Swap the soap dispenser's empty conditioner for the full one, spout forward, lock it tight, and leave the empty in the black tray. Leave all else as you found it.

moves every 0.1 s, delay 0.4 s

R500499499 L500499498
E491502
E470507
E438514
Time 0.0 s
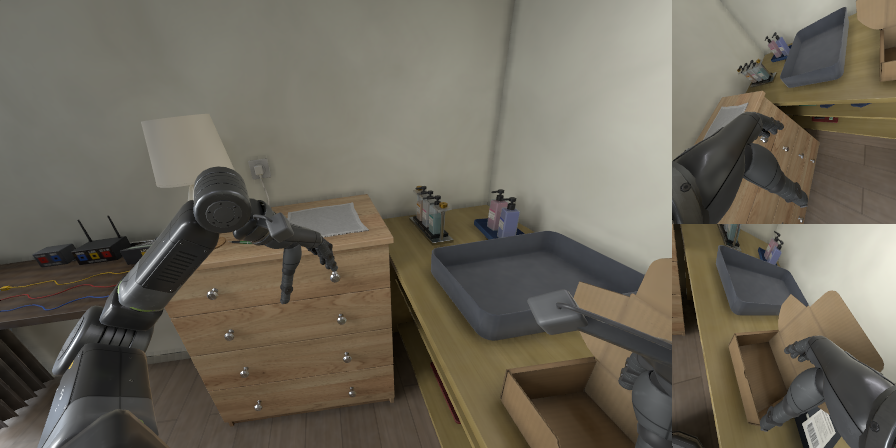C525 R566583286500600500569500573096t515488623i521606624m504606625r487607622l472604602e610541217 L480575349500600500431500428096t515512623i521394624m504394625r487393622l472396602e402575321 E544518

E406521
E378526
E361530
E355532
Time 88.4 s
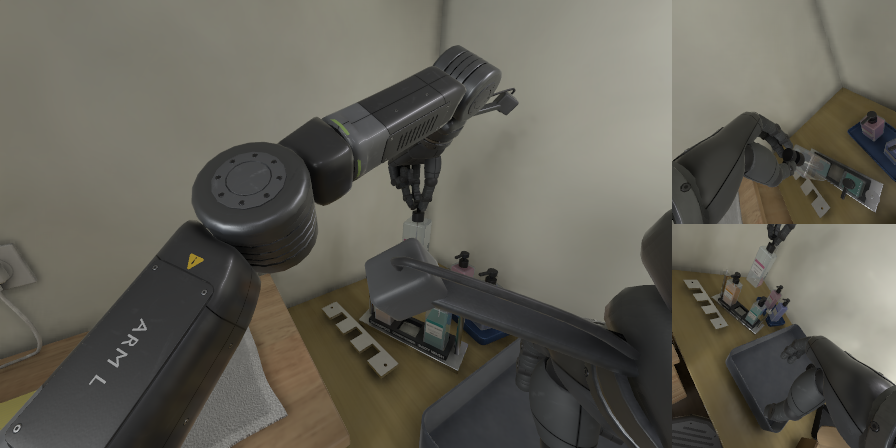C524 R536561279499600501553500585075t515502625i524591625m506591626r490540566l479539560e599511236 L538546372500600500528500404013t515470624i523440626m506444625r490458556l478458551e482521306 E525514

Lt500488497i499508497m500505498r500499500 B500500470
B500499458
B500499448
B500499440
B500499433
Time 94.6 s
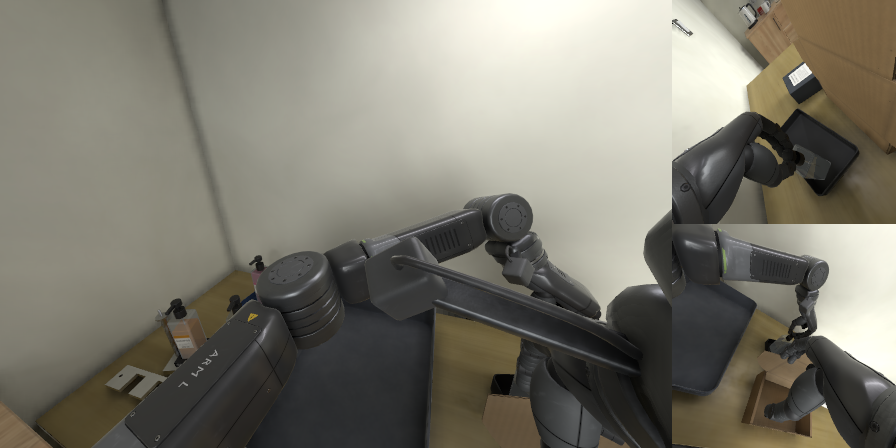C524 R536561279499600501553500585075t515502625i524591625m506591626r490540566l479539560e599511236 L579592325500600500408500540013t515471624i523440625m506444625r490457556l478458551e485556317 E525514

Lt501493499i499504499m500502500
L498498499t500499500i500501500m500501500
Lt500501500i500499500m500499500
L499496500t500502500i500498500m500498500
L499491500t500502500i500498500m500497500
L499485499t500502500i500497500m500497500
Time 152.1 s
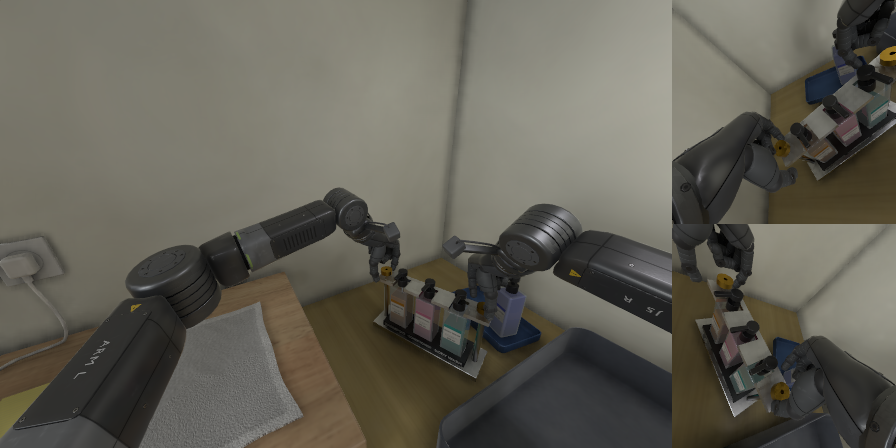C524 R565594354500600500514500599030t511514625i515573625m506543574r490540566l478539559e601555260 L525594382500600500425500434026t514480624i514421626m507456574r490460566l478461559e441555325 E525514

R494499532 L479499473t496494499e460496498
R472498521i500499500 L503499466t499498500
R469498497t501501500 L524498479
R480498473t509508500 L535499501i503510500
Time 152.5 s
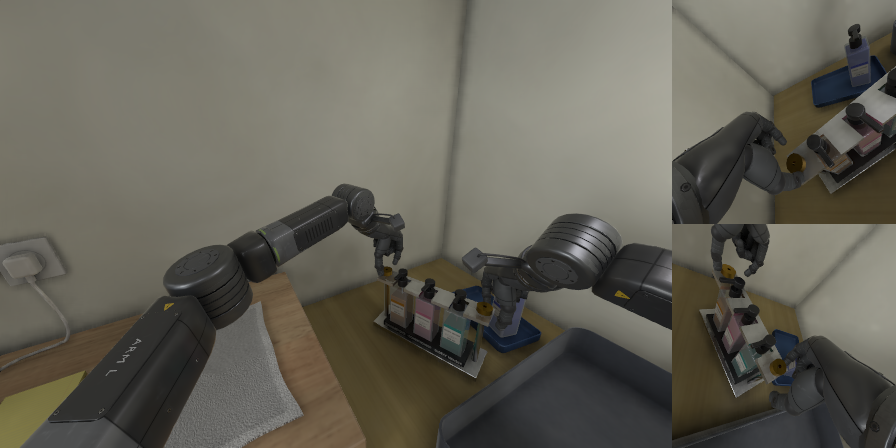C524 R571594346500600500514500599026t515520624i515578625m506543574r490540566l478539559e608556254 L526594392499600499425499434030t517486625i515426625m507456574r490460566l478461559e449556326 E525514

R506498466t505507500 L520498525
R527499476t501502500 L497499532i500501500
R531499500 L477499519
R520500524t499499500i499490499 L466500495e464500500
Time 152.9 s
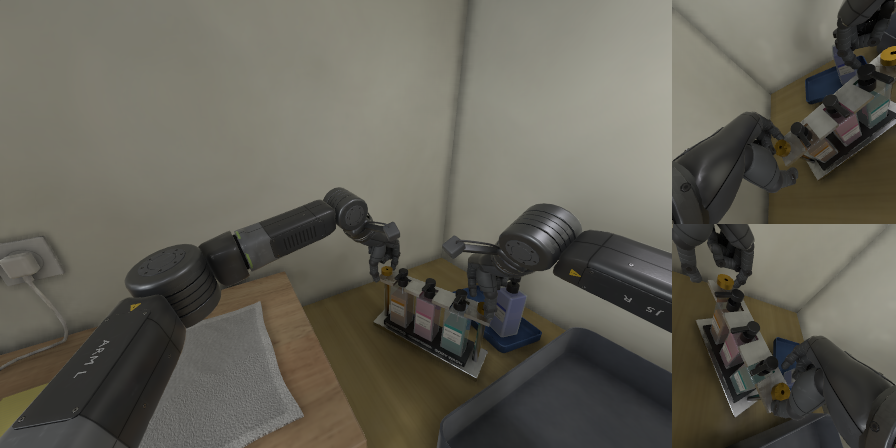C524 R564594353500600500514500599030t511514625i515574625m506543574r490540566l478539559e601555260 L526594382500600500425500434027t514480624i514421626m507456574r490460566l478461559e441554325 E525514

R494499532 L480499472t497494499
R472499521i500499500 L502499465t500499500
R469498498 L523498478
R480497473t508509500 L535499501i503510499
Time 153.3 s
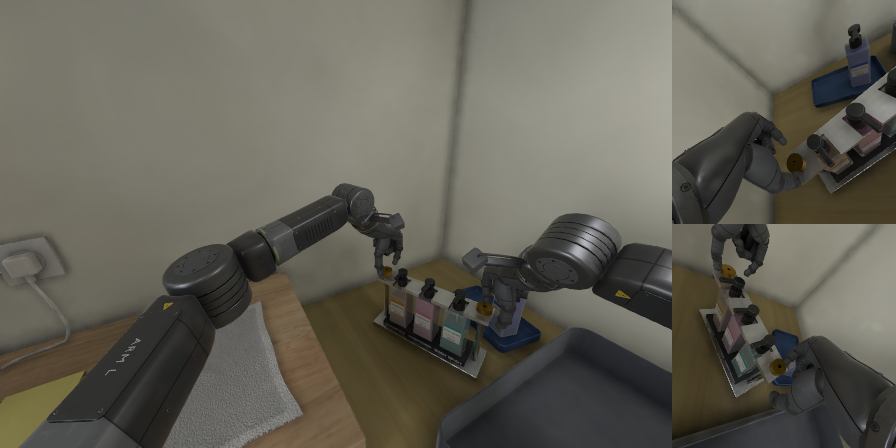C524 R571594346500600501514499599026t516520624i515578626m506543574r490540566l478539559e608556254 L526594392499600500425499434029t517485625i515426626m507456574r490460566l478461559e449556326 E525514

R506498466 L520498525
R527499476t501502500 L497499532i500501500
R531500500 L477499518
R524501524i498491499 L465500495t492494499e464499500
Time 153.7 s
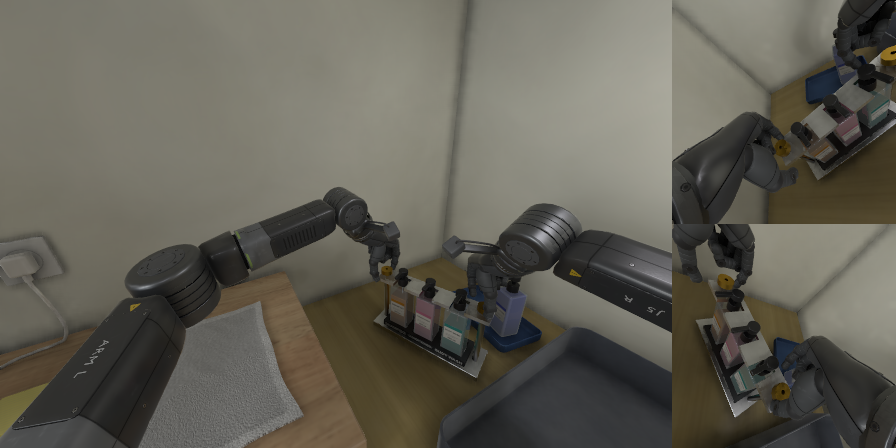C524 R563594352500600500514500599028t513516625i515574625m506543574r490540566l478539559e603555259 L527594382500600500425500434026t515481624i515423626m507456574r490460566l478461559e445555325 E525514

R495500532i500495500 L480499473t495494499
R472498521i500499500 L502498466t499498500
R469498497 L523499479
R479498473t510507500 L535499501t501501500i503510500
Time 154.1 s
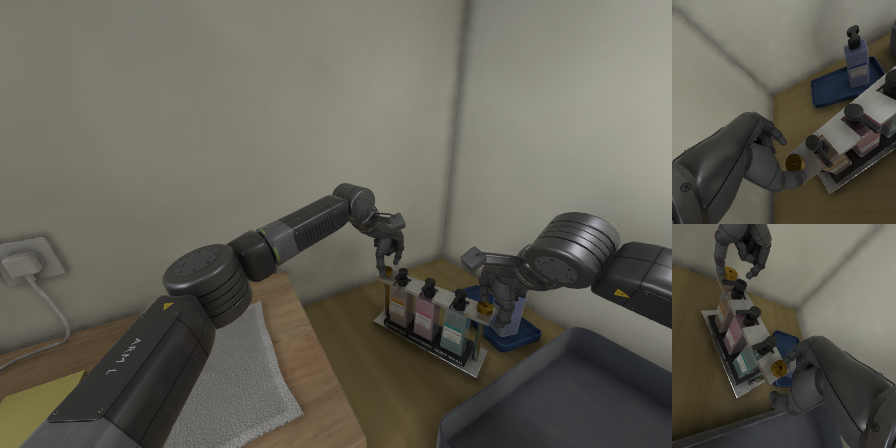C524 R572594348500600500514500599025t515519624i515576626m506543574r490540566l478539559e606556256 L524594392500600500425499434028t517483625i515426625m507456574r490460566l478461559e444556326 E525514

R504498466t507507500 L521499524t500501500i501507500
R527499477t501502500 L497499532i500501500
R531500500t499500500 L476499519
R523501524 L465499495t493493499e463499500
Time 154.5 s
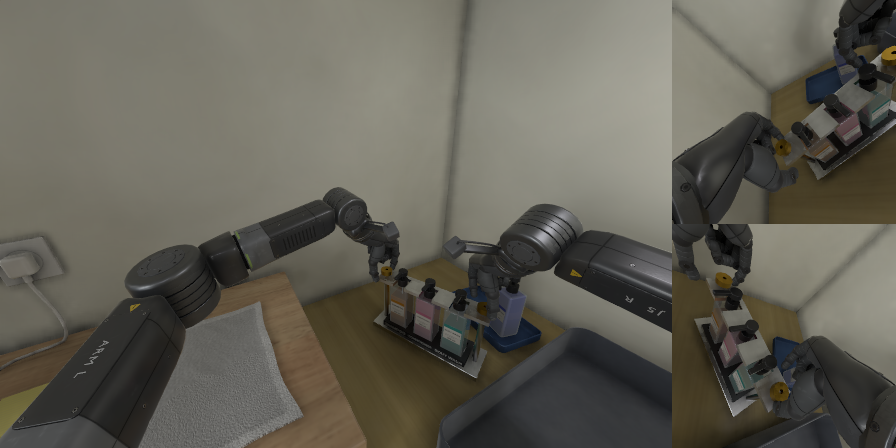C524 R564594352500600500514500599028t513516625i515574625m506543574r490540566l478539559e603555259 L527594383500600500425500434026t515480625i515423626m507456574r490460566l478461559e445555325 E525514

R496499532i499494499 L479499472t496494499
R472498522i500499500 L503499465t499498500
R474498502501497500500 L517498478500497500500
R493498486501490501500t509508500 L516499501499491500500t501500500i503510499
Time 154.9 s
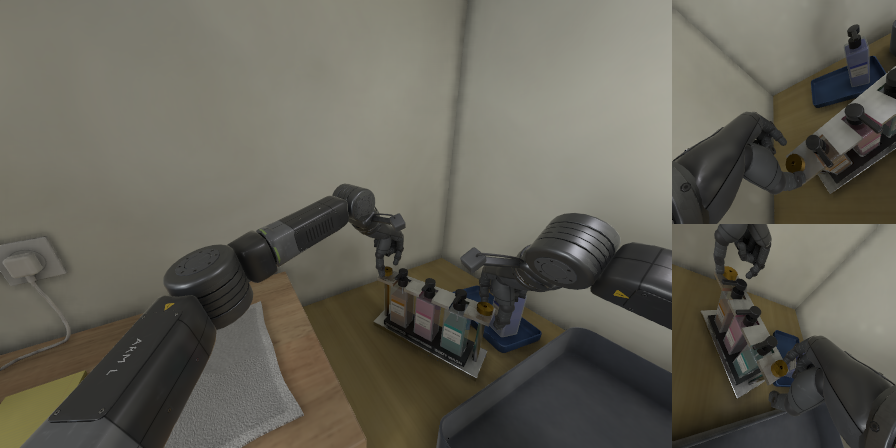C524 R571594346500600501514499599026t516520624i515579626m506543574r490540566l478539559e608555254 L526594392500600500425499434030t518486625i515426626m507456574r490460566l478461559e449556326 E525514

R510498481501486500500t507510500 L505498517500486500500i502509499
R510499488500484500500t502503500 L501499512500484500500
R503499496500484500500 L500498503500484500500i500500501
R500499499500484500500t499499500 L500498499500484500500
